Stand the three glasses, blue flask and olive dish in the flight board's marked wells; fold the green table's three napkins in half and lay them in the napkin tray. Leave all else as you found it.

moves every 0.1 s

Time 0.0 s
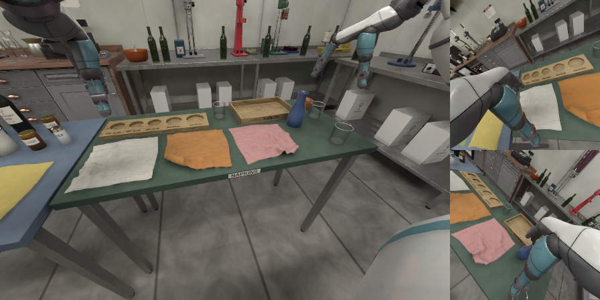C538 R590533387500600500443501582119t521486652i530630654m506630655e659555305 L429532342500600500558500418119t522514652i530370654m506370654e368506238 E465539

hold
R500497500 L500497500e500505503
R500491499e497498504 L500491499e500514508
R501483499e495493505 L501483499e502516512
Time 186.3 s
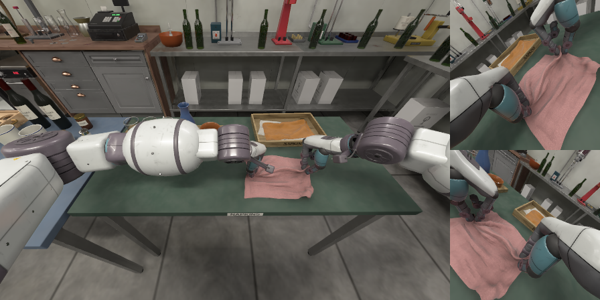C545 R575615346495600500471499596000t522535652i527554652m509556578e671547244 L527621345504600499451501413000t523456653i525436655m509446588e396572315 E500546

L500486501500493500500m500500496
L501487500500488500500t500486496i502514495m500500496
L501488499500485500500m500500496e514498507
L502488499500483500500m500500496e516497509
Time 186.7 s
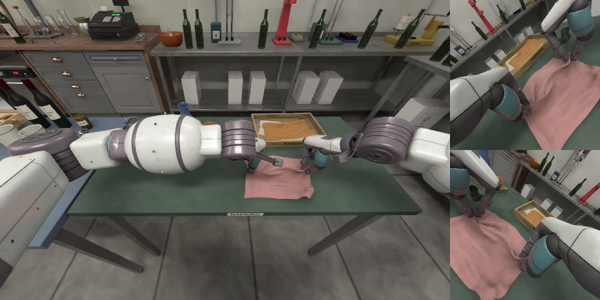C545 R575615346495600500471499596000t522535652i527554652m509556578e671547244 L527616345505600499465501406000t523456653i525436655m509446583e399571317 E500546

L501487500501482500500t500485496
L501488500500482500500m500499498
L501488500500483501500m500499498
L501490500500484501500i503515494m500499498
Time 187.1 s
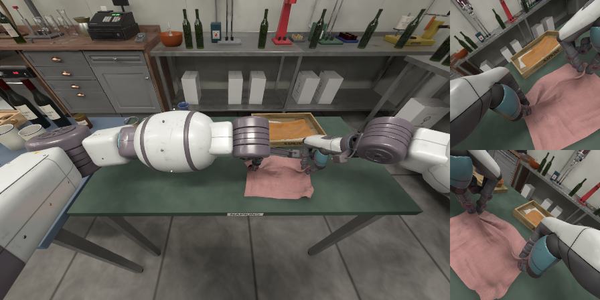C545 R575615346495600500471499596000t522535652i527554652m509556578e671547243 L527611345505600501489501401000t522455654i525436655m509445579e406571320 E500546

L501492500500487501500m500499499
L501494500500491501500t501485495
L500497500500495500500
L500499500
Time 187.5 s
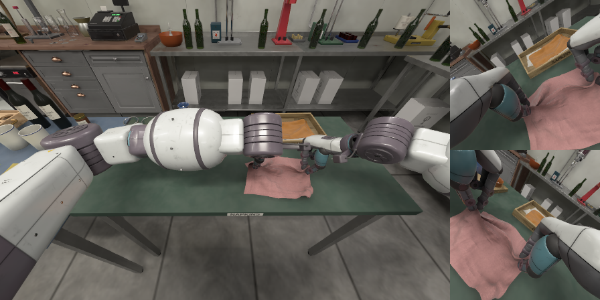C545 R575615346495600500471499596000t522535652i527554652m509556578e671547243 L527608345505600501503501400000t521455654i526438654m509444578e411572322 E500546

hold
hold
Li501513495
hold
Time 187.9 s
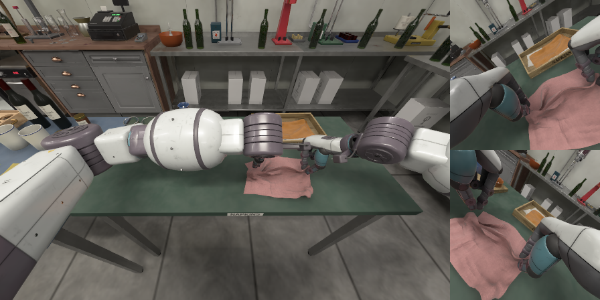C545 R575615346495600500471499596000t522535652i527554652m509556578e671547243 L527608345505600501503501400000t520453653i526440654m509444578e412572322 E500546

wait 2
Li501509497
hold
L500501499t503490497i501506498m500500501
L499504498t502502499i499493501m500501506
L499507496501500500500t502516500i498477502m500502510
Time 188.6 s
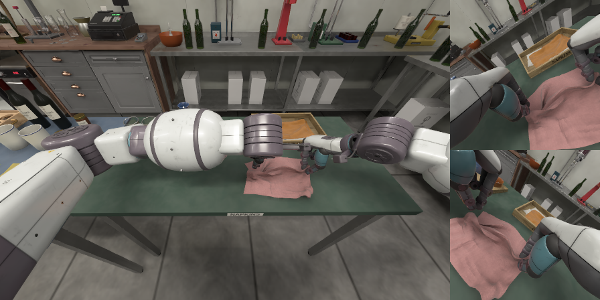C545 R575615346495600500471499596000t522535652i527554652m509556578e671547243 L527609345505600501503501400000t519454653i526439654m509444580e411573322 E500546

L499508496t502522500i497472502m500500508
L499508496501500500500t501518501i497475501m500499508
L499508496t500509500i498488498m500500506
L499507497t500502500
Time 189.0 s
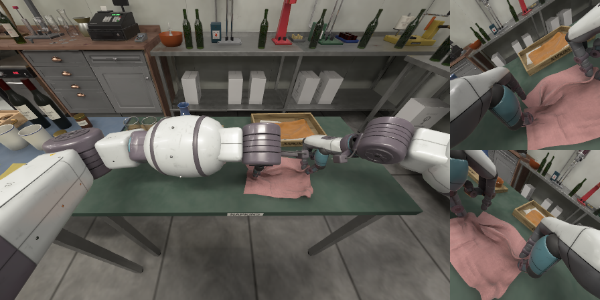C545 R575615346495600500471499596000t522535652i527554652m509556578e671547243 L527612343505600503503503400026t521474653i522410656m509445591e411575321 E500546

hold
hold
hold
Lt500499500
L500503500
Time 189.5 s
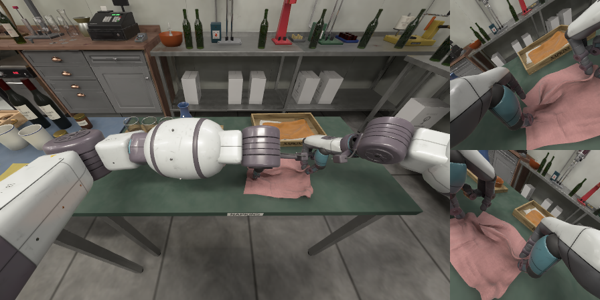C545 R575615346495600500471499596000t522535652i527554652m509556578e671547243 L527613343505600503503503400026t521474653i522410654m509446593e411575320 E500546

L500510499501500501500
L500516499
L500518500e499507497
L500514500e498503498
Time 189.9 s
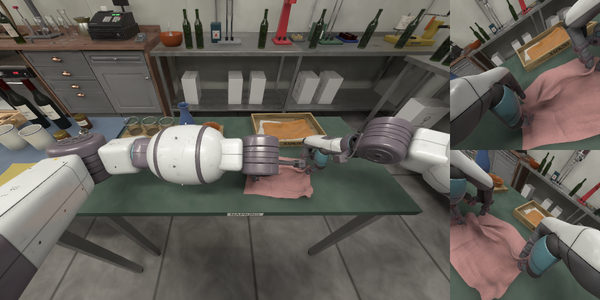C545 R575615346495600500471499596000t522535652i527554652m509556578e671547243 L527619343504600504503503400025t521473653i522410654m509446593e411578319 E500546

hold
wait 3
Lt500499500i500499500
Lt500496500i500503500
Lt500496500
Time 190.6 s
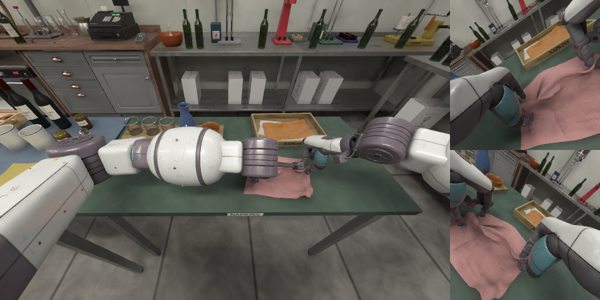C545 R575615346495600500471499596000t522535652i527554652m509556578e671547243 L527620343504600504503503400024t521472653i522410654m509446593e411578319 E500546

Lt500496500
Lt500497500i500503500
Lt500497500i500503500
Lt500497500i501503500
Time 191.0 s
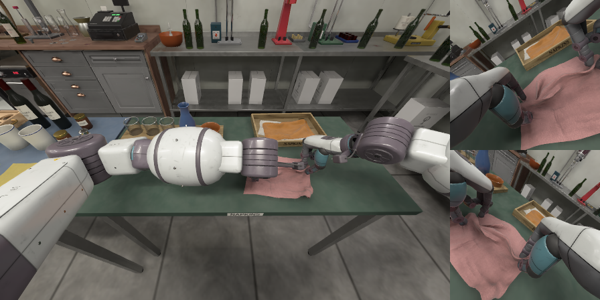C545 R575615346495600500471499596000t522535652i527554652m509556578e671547243 L527620343504600504503503400018t522468653i522414655m509446593e411578319 E500546

Lt500497500i501504500
Lt500497500
Lt500497500i500504500
Lt500497500i500504500
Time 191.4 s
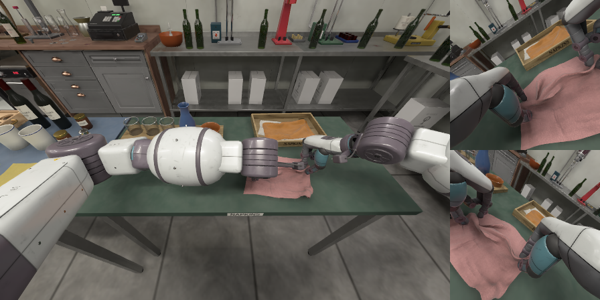C545 R575615346495600500471499596000t522535652i527554652m509556578e671547243 L527620343504600504503503400012t522464653i523418655m509446593e411578319 E500546

Lt500497500
Lt499496500i500504500
Li500504500
Lt500496500
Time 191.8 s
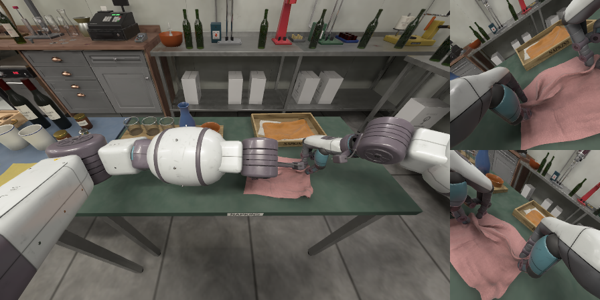C545 R575615346495600500471499596000t522535652i527554652m509556578e671547243 L527620343504600504503503400006t521460653i523422655m509446593e411578319 E500546

Lt500496500i500504500
Lt500496500i500504500
Lt500496500i500504500
Lt500496500i501504500
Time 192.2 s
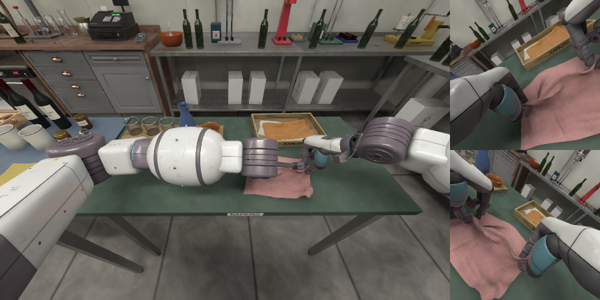C545 R575615346495600500471499596000t522535652i527554652m509556578e671547243 L527620343504600504503503400000t521456653i524427655m509446593e411578319 E500546

Lt500496500i501504500
Lt500496500i501505500
Lt500495500i500505500
Lt500495500i500505500
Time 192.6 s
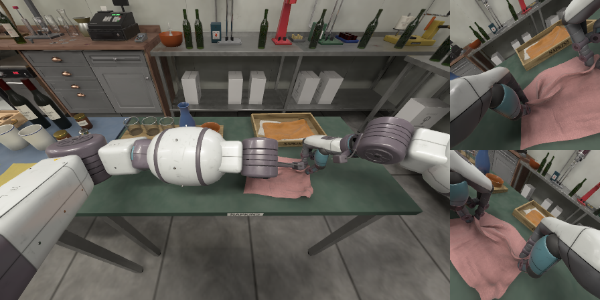C545 R575615346495600500471499596000t522535652i527554652m509556578e671547243 L527620343504600504503503400000t521452654i525431655m509446593e411578319 E500546

Lt500495500i501506500
Lt500493499i501507498
Lt501494498i501505498
Lt501488496i501509497m500500498
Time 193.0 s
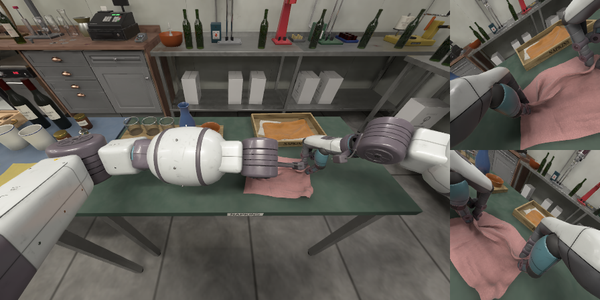C545 R575615346495600500471499596000t522535652i527554652m509556578e671547243 L527620343504600504503503400000t521453655i525434655m509446593e411578319 E500546

Lt501483495i502513496m500501496
Lt501481495i502513496
Lm500500496
Lm500500496
